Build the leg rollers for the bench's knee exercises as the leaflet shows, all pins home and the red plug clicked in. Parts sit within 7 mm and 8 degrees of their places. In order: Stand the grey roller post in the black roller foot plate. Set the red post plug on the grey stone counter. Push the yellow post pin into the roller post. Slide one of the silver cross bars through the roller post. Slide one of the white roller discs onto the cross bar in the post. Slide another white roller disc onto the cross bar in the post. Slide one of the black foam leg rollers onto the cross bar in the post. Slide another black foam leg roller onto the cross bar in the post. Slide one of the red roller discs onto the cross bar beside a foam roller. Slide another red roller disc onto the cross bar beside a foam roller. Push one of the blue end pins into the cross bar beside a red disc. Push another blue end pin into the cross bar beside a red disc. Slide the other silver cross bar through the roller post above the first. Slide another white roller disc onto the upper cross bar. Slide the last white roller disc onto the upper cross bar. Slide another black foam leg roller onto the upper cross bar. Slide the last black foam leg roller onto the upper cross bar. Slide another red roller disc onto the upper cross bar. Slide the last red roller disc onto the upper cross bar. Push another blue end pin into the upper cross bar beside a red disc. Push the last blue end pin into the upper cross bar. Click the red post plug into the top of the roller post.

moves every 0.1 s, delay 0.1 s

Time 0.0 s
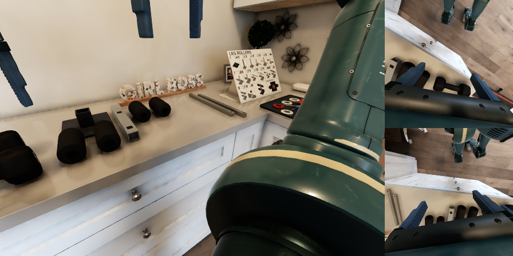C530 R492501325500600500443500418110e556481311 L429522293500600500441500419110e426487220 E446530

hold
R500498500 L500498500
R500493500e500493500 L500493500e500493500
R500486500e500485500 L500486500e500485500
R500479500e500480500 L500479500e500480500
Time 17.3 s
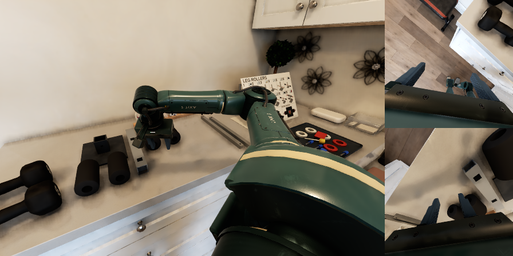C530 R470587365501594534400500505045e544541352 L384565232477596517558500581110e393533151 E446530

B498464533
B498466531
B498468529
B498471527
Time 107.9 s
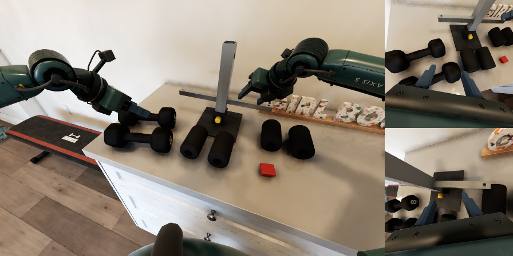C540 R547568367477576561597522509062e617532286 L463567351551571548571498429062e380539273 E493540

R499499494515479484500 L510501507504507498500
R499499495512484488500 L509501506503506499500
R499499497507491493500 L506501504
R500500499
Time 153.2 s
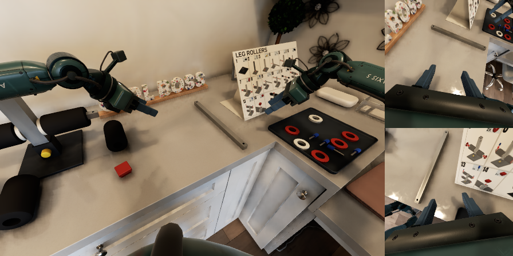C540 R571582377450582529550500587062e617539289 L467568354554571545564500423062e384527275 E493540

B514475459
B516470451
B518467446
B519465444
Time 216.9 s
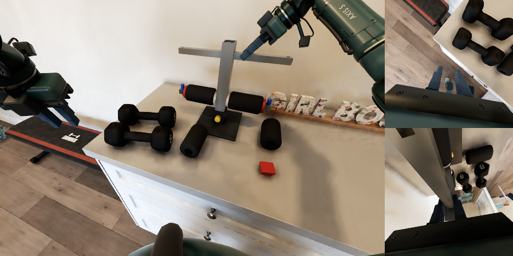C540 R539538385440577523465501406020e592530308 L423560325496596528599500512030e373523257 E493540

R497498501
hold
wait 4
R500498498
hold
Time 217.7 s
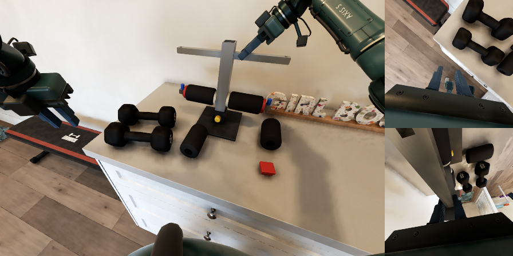C540 R537538385440577523465501406020e590530308 L423560325496596528599500512030e373523257 E493540

hold
hold
R499498499500500500514
hold
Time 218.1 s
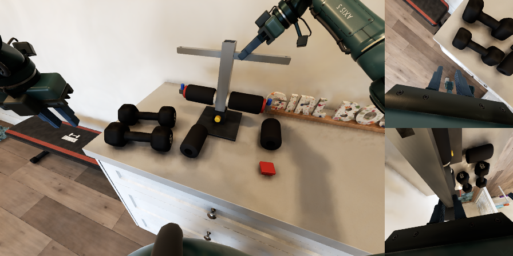C541 R537538385440577523465501406020e591530308 L423560325496596528599500512030e373523256 E493540

hold
hold
R505496499 L503501502501501500532
R512486496 L507501505503501500500
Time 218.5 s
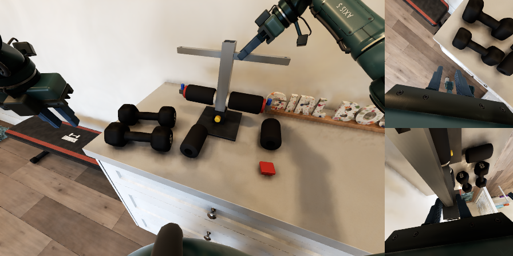C540 R537537385440577523465501406034e591529308 L423560325496596529599500512030e373523257 E493540

R517478493 L511502508504502500500
R519476492 L513502510505503500500
R516482491503495496528 L516503513506504500500
R510492489509488489500 L517503514507504500500
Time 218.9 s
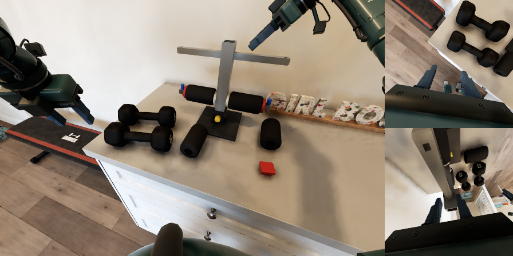C540 R544528382440577523465501406034e592526307 L428561328498594535600499508062e374523259 E493540

R505502487514480483500 L519504515507504499500
R502507486516476480500 L520504516508504499500
R501508486517474478500 L522504517508504500500
R502509487518473477500 L522504516508504500500
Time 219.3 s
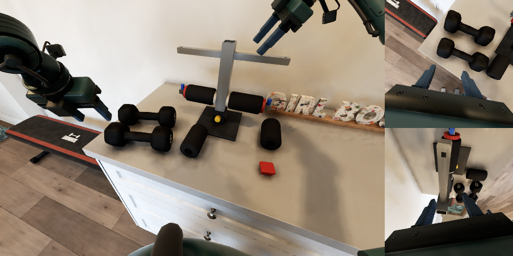C540 R546529377454585525497526404062e595524305 L436563335501589545600498502062e376523264 E493540

R502508487518472477500 L522503517509505500500
R501508487517473478500 L521503516509505499500e507499510
R501508487518474478500 L521504516508505499500
R501510486518474477500 L521503516508504500500
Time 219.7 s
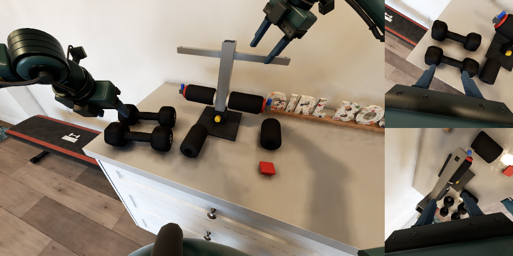C540 R547533370474590536551545426062e601525301 L447564343505583556600498494062e381523271 E493540

R501512485518473477500 L521504517509504500500
R501514485518472477500 L521503516509504500500
R502517484518473477500 L520503515508505499500
R502518483518474478500 L518503514507504499500
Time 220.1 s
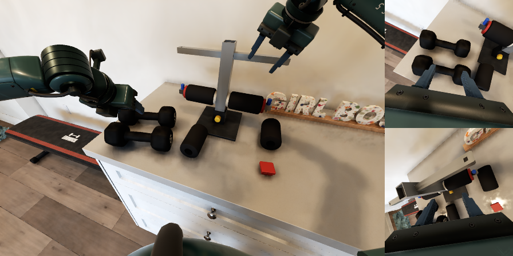C540 R548538365486585551584538460062e607527297 L455566349508576564599499489062e384524275 E493540

R501521482518473478500 L515503512506503500500
R501522482517474478500 L513502509505503500500
R501521484514477481500 L511502507504502500500
R500515487511482485500 L509501507504502500500
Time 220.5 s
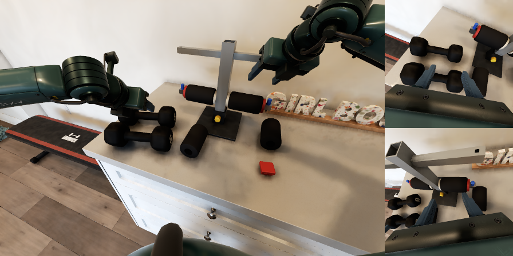C540 R548547357489573567599512503062e616533288 L461567354512570570599499484062e387526279 E493540

R500510491507489491500 L507501506
R499505496503495496500 L503501503501501500500
hold
hold
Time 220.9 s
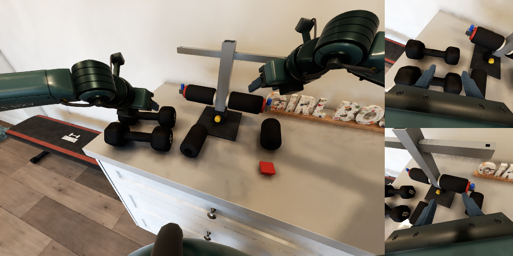C540 R548551354487568572598500518062e620535283 L463567356513568572598500482062e389527281 E493540

hold
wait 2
R501500501
hold
R501501501
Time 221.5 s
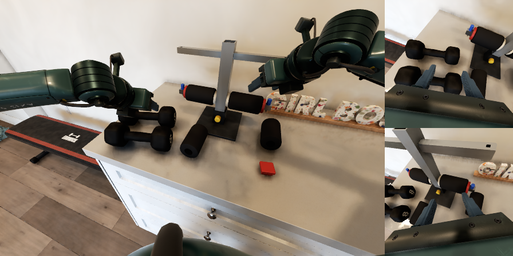C540 R548551354487568572598500517062e620535283 L463567355513568572598500482062e389527281 E493540

hold
hold
B500500499
B500498493
B499494481
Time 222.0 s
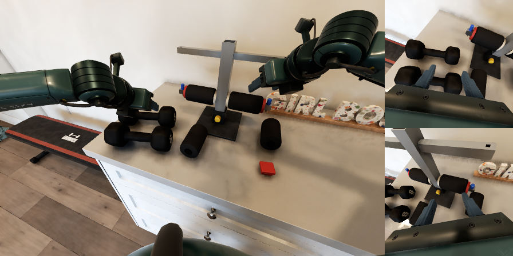C540 R549551354487568572598500517062e620535283 L463567355513568572598500482062e389527281 E493540

B498490467
B497486455
B496483443
B495481434
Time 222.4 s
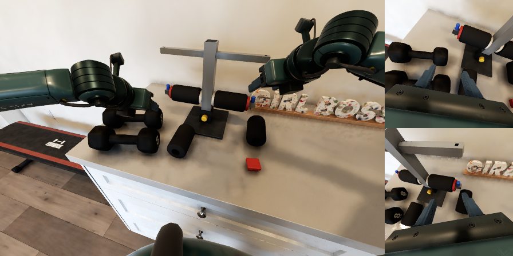C540 R549551354487568572598500517062e620535283 L463567355513568572598500482062e389527281 E493540

B494479428
B494477424
B495477424
B495478425
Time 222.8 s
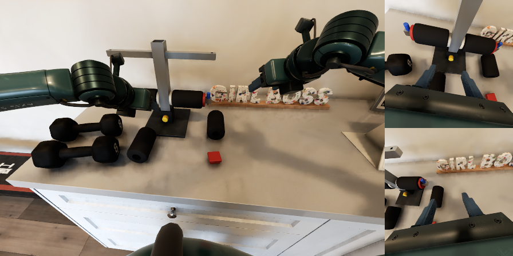C540 R549551354487568572598500517062e620535283 L463567356513568572598500482062e389527281 E493540

B495480429
B495481435
B496483444
B497487456
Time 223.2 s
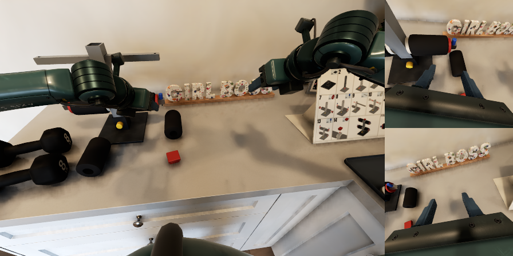C540 R548551354487568572598500517062e622535281 L463567356513568572598500482062e391527283 E493540

B498491467
B499495481
B500497491
B501497490
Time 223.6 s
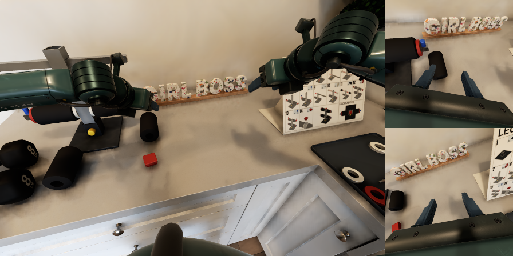C540 R548551354487568572598500518062e620535283 L463567356513568572598500482062e389527281 E493540

B503494479
B504490464
B506486451
R501500500 B507483440
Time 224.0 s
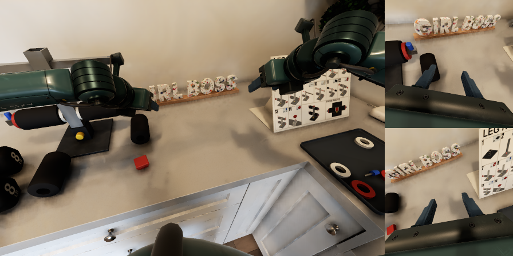C540 R549551354487568572598500517062e622535281 L463567355513568572598500482062e391527284 E493540

B508481432
B508480427
B508479424
B508478424
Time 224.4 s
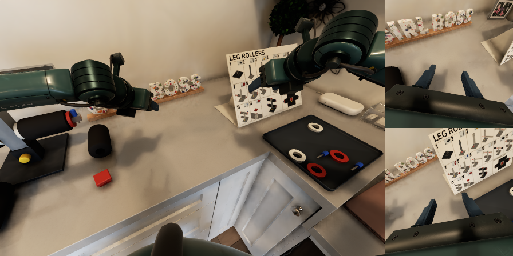C540 R548551354487568572598500517062e620535283 L463567355513568572598500482062e389527281 E493540

B508478424
B508480429
B507483437
B506485446
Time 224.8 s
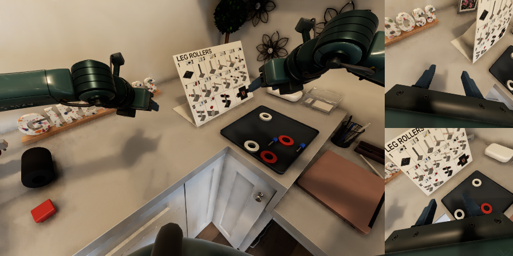C541 R548551354487568572598500517062e620535283 L463567355513568572598500482062e389527281 E493540

B505488456
B504491468
B502495482
hold
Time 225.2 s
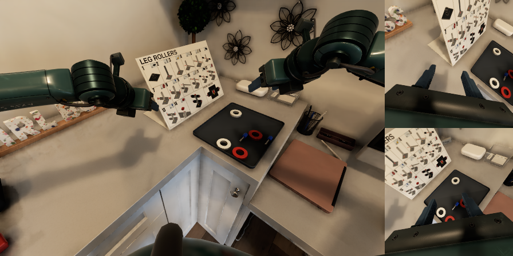C540 R548551354487568572598500518062e620535283 L463567355513568572598500482062e389527281 E493540

hold
hold
hold
hold
